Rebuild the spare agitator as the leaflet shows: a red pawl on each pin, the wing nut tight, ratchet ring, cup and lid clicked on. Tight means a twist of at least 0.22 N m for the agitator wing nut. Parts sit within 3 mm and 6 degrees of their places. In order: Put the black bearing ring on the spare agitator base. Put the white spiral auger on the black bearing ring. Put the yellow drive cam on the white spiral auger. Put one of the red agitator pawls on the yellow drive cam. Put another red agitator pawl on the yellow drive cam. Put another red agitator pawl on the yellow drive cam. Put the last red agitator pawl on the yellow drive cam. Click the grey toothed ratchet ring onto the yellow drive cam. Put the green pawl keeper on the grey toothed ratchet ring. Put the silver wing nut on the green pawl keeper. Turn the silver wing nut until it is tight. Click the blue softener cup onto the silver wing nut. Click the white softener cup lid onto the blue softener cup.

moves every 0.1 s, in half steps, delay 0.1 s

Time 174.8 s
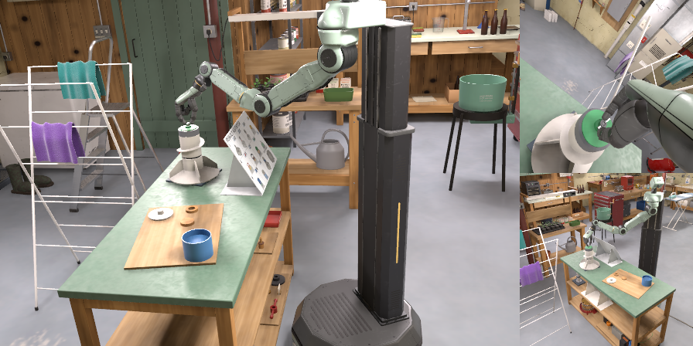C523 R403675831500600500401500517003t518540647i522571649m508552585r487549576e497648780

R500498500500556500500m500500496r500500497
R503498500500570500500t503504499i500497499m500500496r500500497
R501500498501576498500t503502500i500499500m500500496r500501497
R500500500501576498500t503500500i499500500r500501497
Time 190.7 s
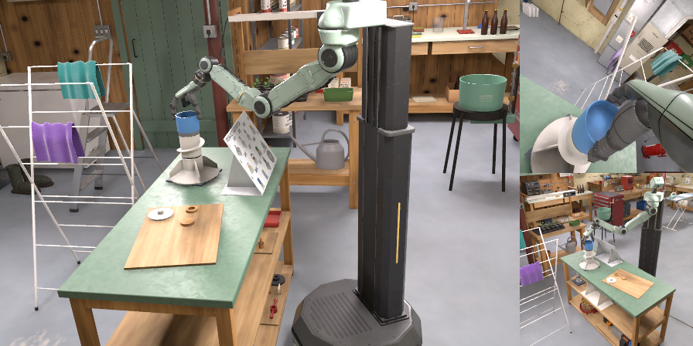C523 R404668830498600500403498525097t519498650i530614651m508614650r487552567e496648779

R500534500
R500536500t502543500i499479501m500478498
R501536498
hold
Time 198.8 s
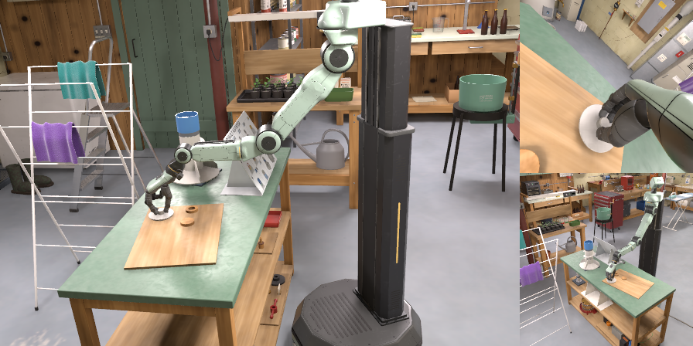C523 R381736728500600500400500499018t519538649i531575650m508575649r487549579e496668729

Rt503525491i498489496m499489496r500500496
Rt503525491i498488496m500488495r500500497
Ri498487496r500500497
Rt503526491r500501497
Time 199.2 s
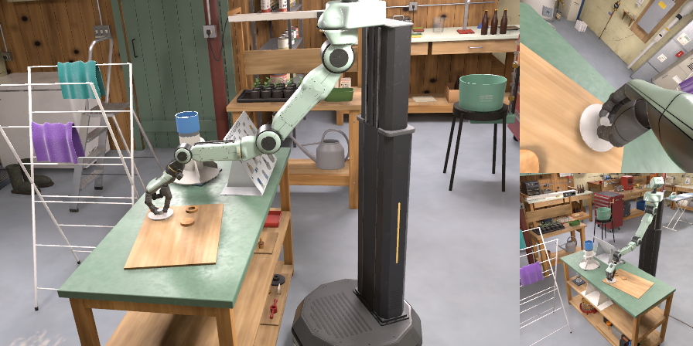C523 R381736728500600500400500499016t520539648i531575650m508574649r487549574e496668729

hold
Rt502527490i498486496m499487495r500501497
R500496500t503528489i497485495r500501497
R498484499t503529489r500501497
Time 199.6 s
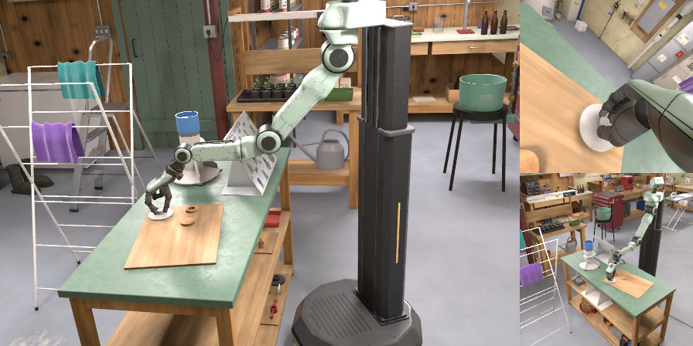C523 R381736728500600500400500499016t520540648i531575650m508574649r487550570e497668729

R497466500t503530488m499486494r500501498
R495442509i498484494r500501499
R494422523500504500500t503531488m500485494
R486414548498508499500t503533486i497483493m500485493
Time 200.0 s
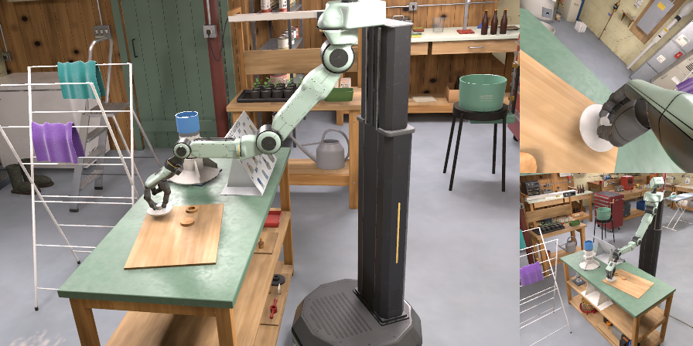C523 R380727730500600501400500499016t520540648i531575650m507574649r487551568e496668730

R478414573498512499500t504535485i497482494m500484493
R479414589501514498500
R482416591501514498500i497482493
R487416591500514500500
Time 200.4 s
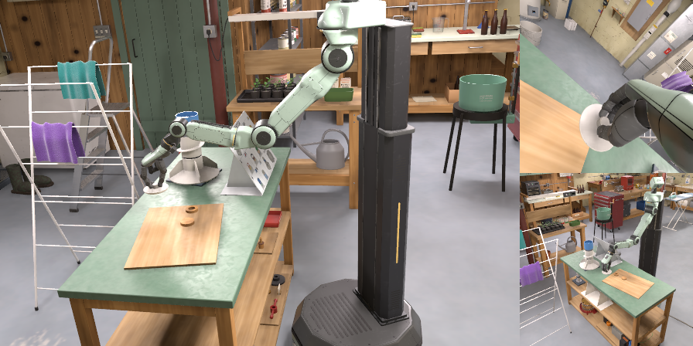C523 R376708746500600500400500509015t520540648i531575650m509574650r487551568e490662737

R492416592500514500500
R497418591501514498500
R500418591501514498500
R506416590500514500500
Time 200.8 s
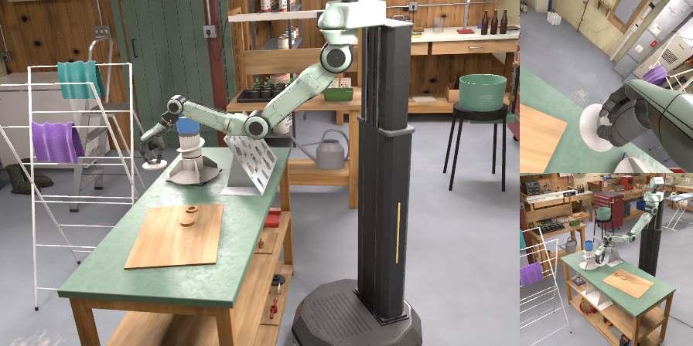C523 R375689766500600500402500519016t520540648i531575650m509574650r487551568e485654746

R511414590500514500500
R515416588500516500500
R520416589501516498500
R524416587501514498500
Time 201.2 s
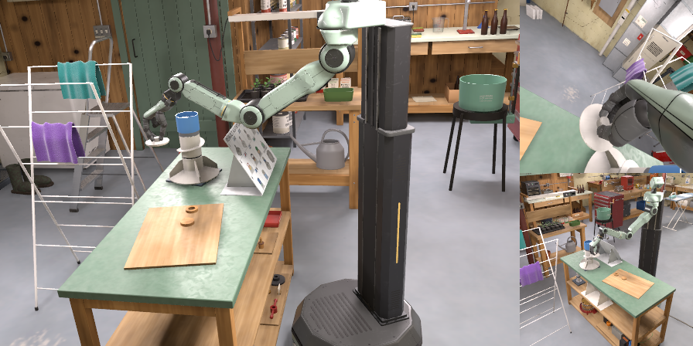C523 R378671786500600500405500530016t520540648i531575650m509574650r487551568e482646756

R528416585500514500500
R535416583500514500500
R539416582501514498500
R542418581501516498500
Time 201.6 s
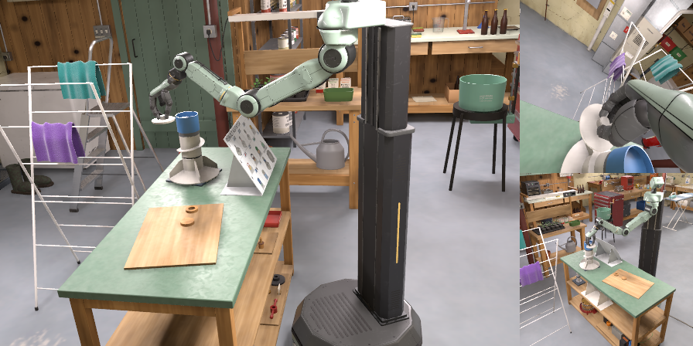C523 R385652805500600500409500541016t520540648i531575650m509574650r487551568e481637766

R546424579500516500500
R551442576500516500500
R552466575500514500500
R544508560500512500500
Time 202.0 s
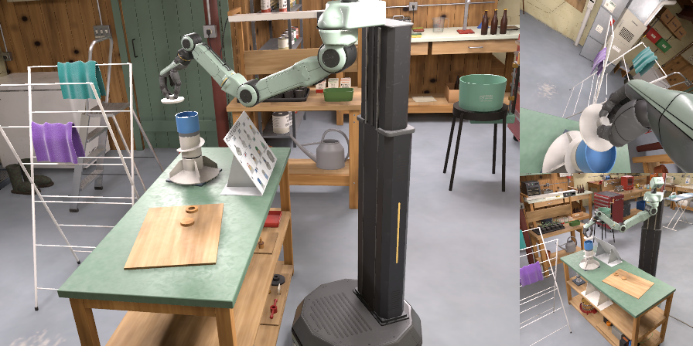C523 R396638822500600500414500551016t520540648i531575650m509574650r487551568e484632776

R532544542501508498500
R519564521501506498500
R509562508
R504554501
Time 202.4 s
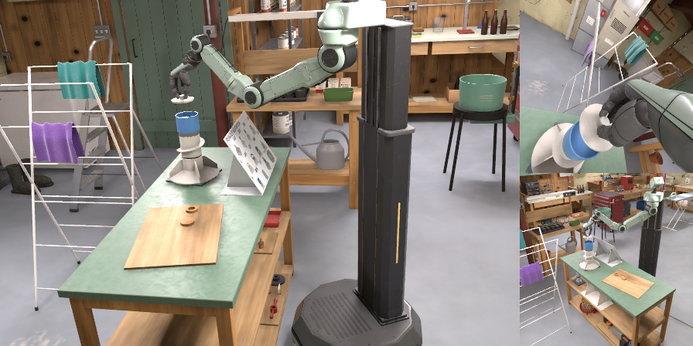C523 R402647830500600500417500556016t520540648i531575650m509574650r487551568e489640777

R504542498
R504532498
R503520500
R501512498
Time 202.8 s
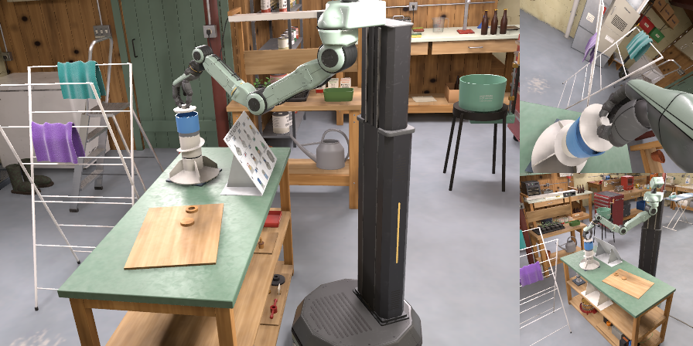C523 R403656830500600500417500556016t520540648i531575650m509574650r487551568e491644776

hold
hold
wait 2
R503500500
R504502501
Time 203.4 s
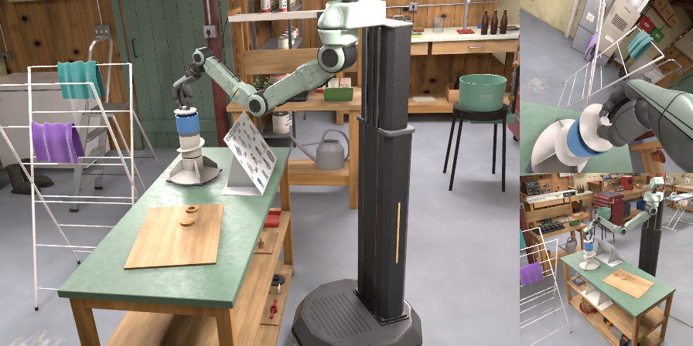C523 R403657830500600500417500556016t520540648i531575650m509574650r487551568e491645776

R504506501
R504508501
R503508500
R500508500t503534485
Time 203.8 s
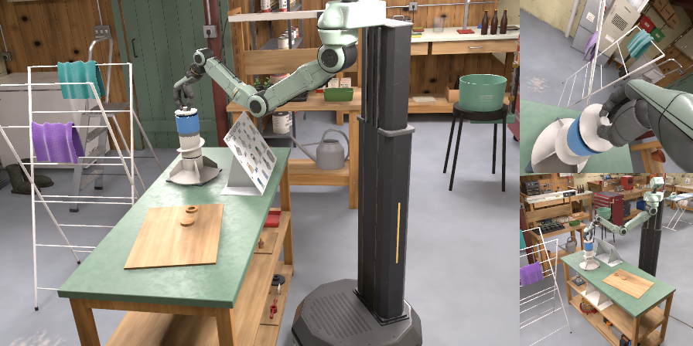C523 R404658831500600500417500556016t520540648i531575650m509574650r487551568e492646775

R500508500
R501510498
R501508498
R500506500
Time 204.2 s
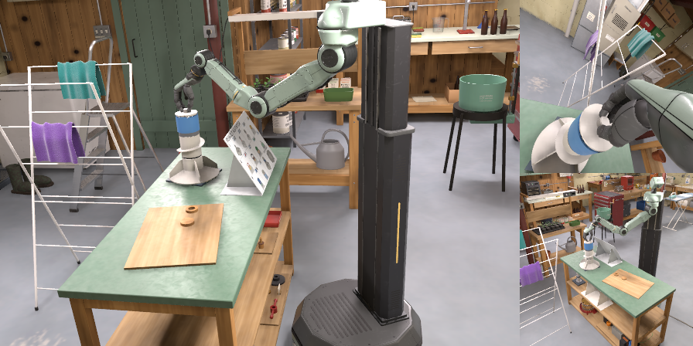C523 R404661830500600500417500556015t520540648i531575650m509574650r487551568e493647775

R500508500
R500512500
R500516500
R500520500
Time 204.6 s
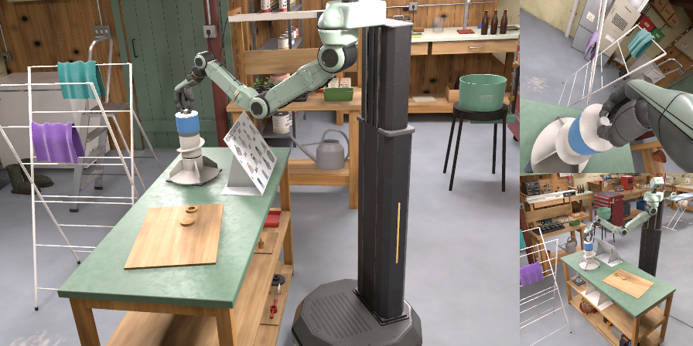C523 R404661830499600501417499556016t520540648i531575650m508574649r487551568e493647775

R500524500
R500526500
R500528500
R499530502
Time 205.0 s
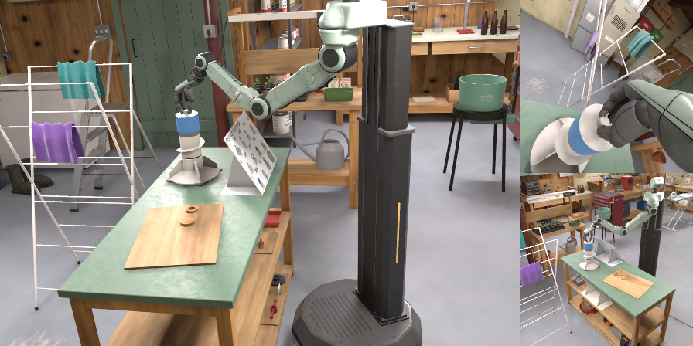C523 R404662830499600501417498556015t520540648i531575650m508574649r487551568e493648775

hold
hold
R499520502
R500510500
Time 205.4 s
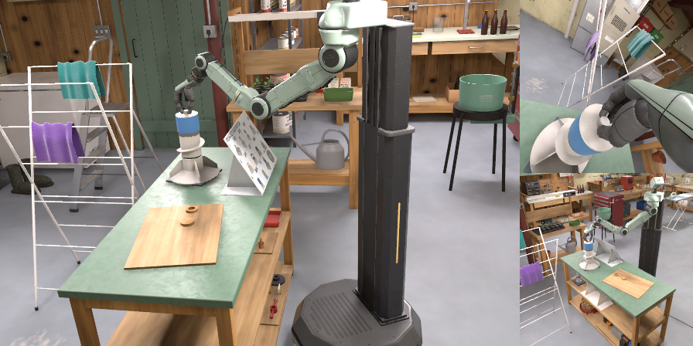C523 R404662830499600501417499556015t520540648i531575650m508574649r487551568e493648775

R500502500
R500496500
R500494500
hold
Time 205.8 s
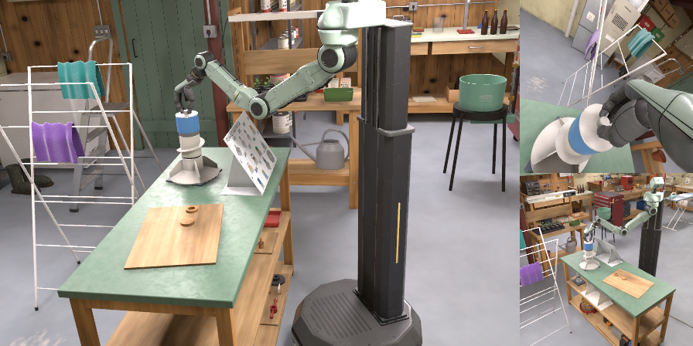C523 R404662831500600500417500556016t520540648i531575650m508574650r487551568e493647775

hold
hold
Rt504535485m499483492
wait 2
R501496498
R501498498t503527490i498487496m499487495
Rt501509498i499495499m500495499
Rt500499500i500501500m500501500
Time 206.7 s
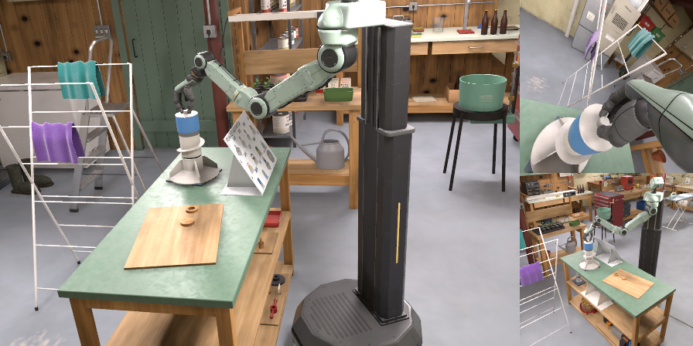C523 R404661831500600500417500556017t520539648i531575650m508574650r487551568e493647775

hold
Rm500501500
Rt500500499i500501500m500501500
Rt500498500i500503500m500503500
Rt499493500i500507500m500508500r500499503
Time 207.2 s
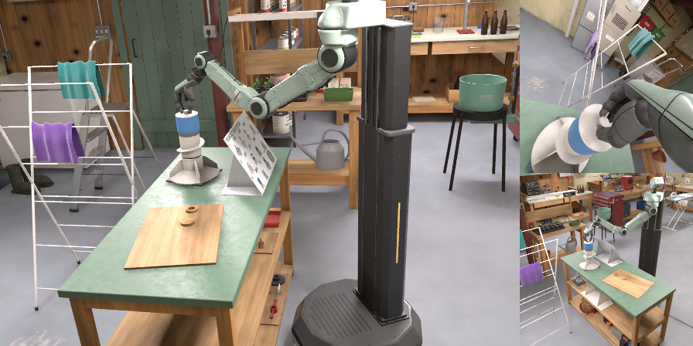C523 R404661830500600500417500556022t520536648i531578650m508576650r487551568e493647775

Rt499491500i500508500m500508500r500498507
Rt500494500i500504500m500505500r500497508
Rt500498500r500498507
Ri500498500r500499505
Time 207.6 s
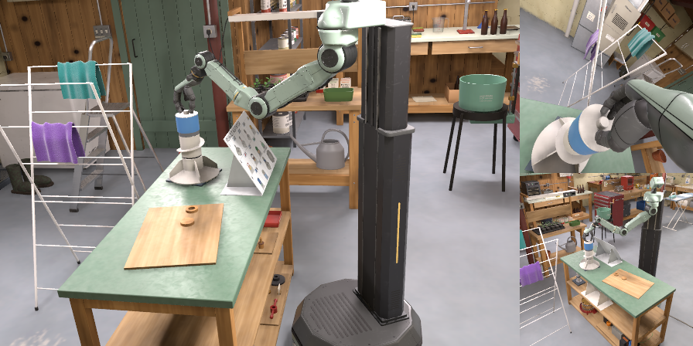C523 R404661830500600500417500556036t520529648i531584650m508584650r487548576e493647775

R500498500t500498500i500501500m500502500
R500484500t500495500i500505500m500505500r500500502
R501464498t500491500i500509500m500508500
R508444494502502504500t500489500i500510500m500510500
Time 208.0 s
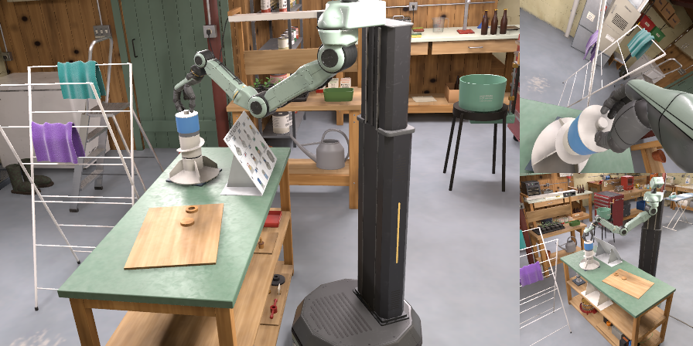C523 R404657830500600500417500556045t519524648i531589650m508588650r487548579e492645776

R519434487505502507500t500489500i500511500m500511500
R533438478508500512500t500491500i500509500m500509500
R547452471512498517500
R552466468512500517500
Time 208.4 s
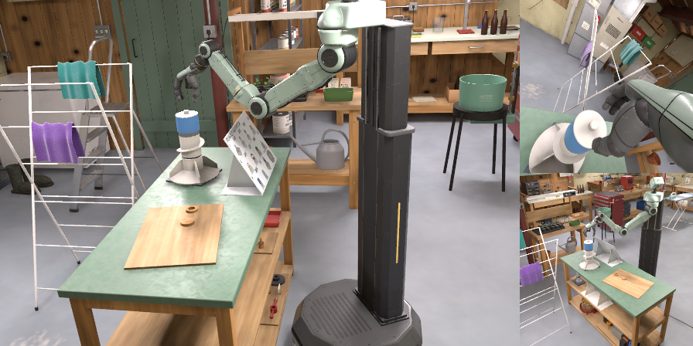C523 R410644826490599507418488556068t519513648i531600650m509600650r487548580e495650774

R550472468508500515500
R545478470507500511500
R540482473505500509500
R535484477505500507500
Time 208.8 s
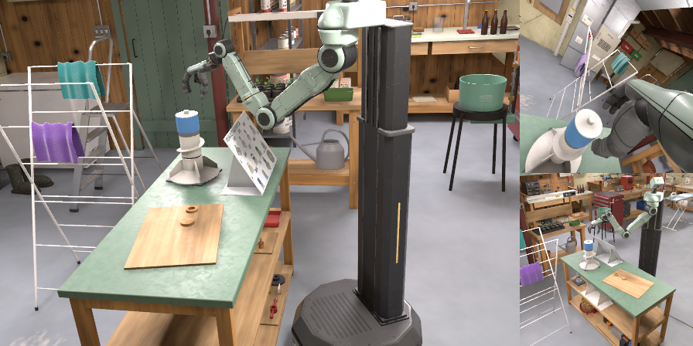C523 R420639820479597513420475555070t519512648i531601650m509601650r487548580e501659770

R529488480503500505500
R521492484503498505500
R516496490
R508496496500500500500
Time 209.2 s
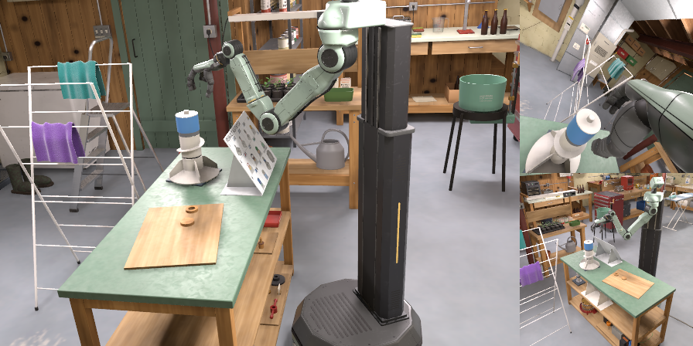C523 R425636817475596516421471554070t519512648i531601650m509601650r487548580e504663768

hold
hold
hold
hold
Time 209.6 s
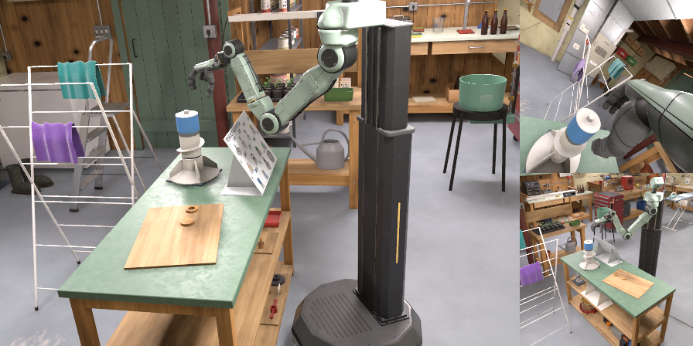C523 R425636817476596516421471554070t519512648i531601650m509601650r487548580e503663768

hold
hold
hold
hold
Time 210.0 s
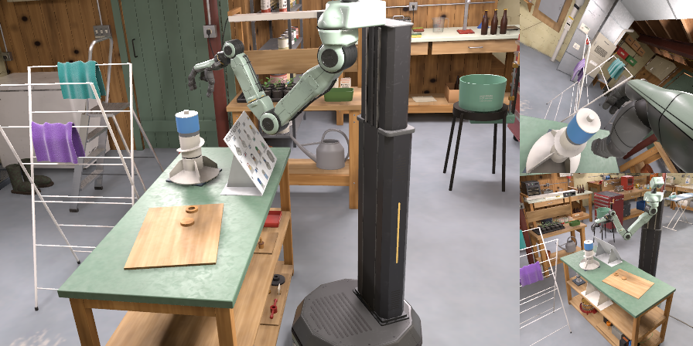C523 R425636817476596516421471554070t519512648i531601650m509601650r487548580e503662768

hold
hold
